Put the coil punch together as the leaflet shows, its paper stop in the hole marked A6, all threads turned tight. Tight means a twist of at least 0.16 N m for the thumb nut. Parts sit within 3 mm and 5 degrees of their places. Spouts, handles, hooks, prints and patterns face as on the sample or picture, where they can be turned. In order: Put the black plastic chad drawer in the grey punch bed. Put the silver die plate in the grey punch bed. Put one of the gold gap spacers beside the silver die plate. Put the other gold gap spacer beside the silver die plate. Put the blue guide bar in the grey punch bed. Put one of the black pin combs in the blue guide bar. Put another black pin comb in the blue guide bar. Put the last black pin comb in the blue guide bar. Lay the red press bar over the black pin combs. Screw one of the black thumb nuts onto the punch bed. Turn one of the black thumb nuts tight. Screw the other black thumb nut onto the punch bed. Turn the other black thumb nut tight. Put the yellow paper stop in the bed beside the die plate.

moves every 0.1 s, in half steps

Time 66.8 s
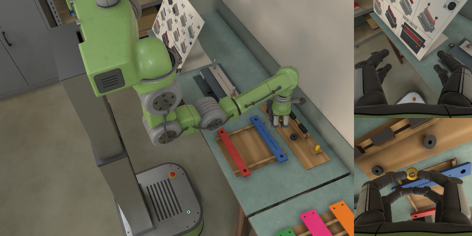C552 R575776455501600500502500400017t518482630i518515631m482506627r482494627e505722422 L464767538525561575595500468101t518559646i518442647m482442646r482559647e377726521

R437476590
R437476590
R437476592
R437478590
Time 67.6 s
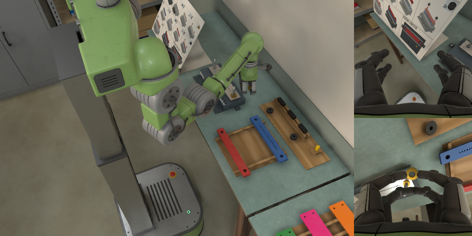C552 R549767493500600500502500400017t518482630i518515631m482506627r482494627e498719437 L464767539525562575595500468101t518559646i518442647m482442646r482559647e377726521

R437484590
R437486590
R437488590
R435490590
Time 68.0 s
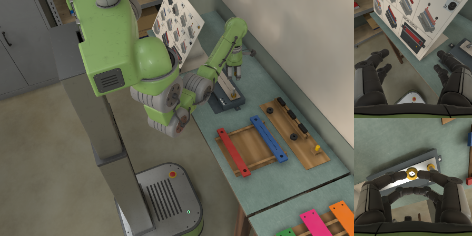C552 R536764513500600499502499400017t518482630i518515631m482506627r482494627e496716449 L464767539525562575595500468101t518559646i518442647m482442646r482559647e377726521

R435492590
R437494590
R437498588
R442502583
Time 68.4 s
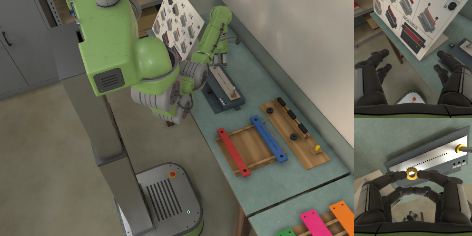C552 R522763532500600499502499400017t518482630i518515631m482506627r482494627e493711462 L464767539525562575595500468101t518559646i518442647m482442646r482559647e378726521

R456508563
R470514541
R484514520
R495510505t500506498i500489494m500498499r500503499
